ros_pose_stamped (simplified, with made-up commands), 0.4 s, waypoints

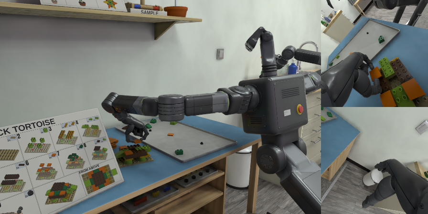R 320 -387 1003, 0 0 -100, 100 0 0, 96, tips 15 -12 123, 21 106 124, 4 106 125, -13 107 122, -28 104 102. L 363 549 807, 0 -1 -100, 16 99 -1, 16, tips 17 -25 107, 17 -67 108, 7 -45 63, -10 -43 56, -22 -42 51. Base. Camera -657 1149 1254, 79 -57 -23, -58 -81 0
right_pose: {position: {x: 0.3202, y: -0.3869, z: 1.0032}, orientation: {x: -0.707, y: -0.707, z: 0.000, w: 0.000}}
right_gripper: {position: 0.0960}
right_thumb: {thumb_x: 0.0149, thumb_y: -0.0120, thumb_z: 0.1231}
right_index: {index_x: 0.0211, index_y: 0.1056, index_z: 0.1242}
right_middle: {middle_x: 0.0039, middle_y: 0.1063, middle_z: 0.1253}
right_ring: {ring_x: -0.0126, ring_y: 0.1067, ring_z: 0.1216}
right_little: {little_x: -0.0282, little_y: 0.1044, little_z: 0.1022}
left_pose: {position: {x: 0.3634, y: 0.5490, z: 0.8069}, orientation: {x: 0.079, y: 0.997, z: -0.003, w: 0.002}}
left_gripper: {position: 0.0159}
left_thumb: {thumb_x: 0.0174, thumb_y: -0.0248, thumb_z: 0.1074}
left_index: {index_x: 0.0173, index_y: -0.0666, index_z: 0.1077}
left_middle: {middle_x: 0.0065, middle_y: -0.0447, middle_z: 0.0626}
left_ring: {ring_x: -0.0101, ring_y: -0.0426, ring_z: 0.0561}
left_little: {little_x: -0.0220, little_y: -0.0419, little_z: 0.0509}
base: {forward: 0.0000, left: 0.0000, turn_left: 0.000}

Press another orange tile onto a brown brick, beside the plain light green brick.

right_pose: {position: {x: 0.3203, y: -0.3872, z: 1.0031}, orientation: {x: -0.707, y: -0.707, z: 0.000, w: 0.000}}
left_pose: {position: {x: 0.3624, y: 0.5508, z: 0.8018}, orientation: {x: 0.084, y: 0.996, z: 0.000, w: -0.002}}
left_gripper: {position: 0.0005}
left_thumb: {thumb_x: 0.0186, thumb_y: -0.0385, thumb_z: 0.1016}
left_index: {index_x: 0.0203, index_y: -0.0529, index_z: 0.1013}
left_middle: {middle_x: 0.0066, middle_y: -0.0448, middle_z: 0.0626}
left_ring: {ring_x: -0.0106, ring_y: -0.0421, ring_z: 0.0565}
left_little: {little_x: -0.0214, little_y: -0.0416, little_z: 0.0509}
base: {forward: 0.0000, left: -0.0001, turn_left: 0.000}
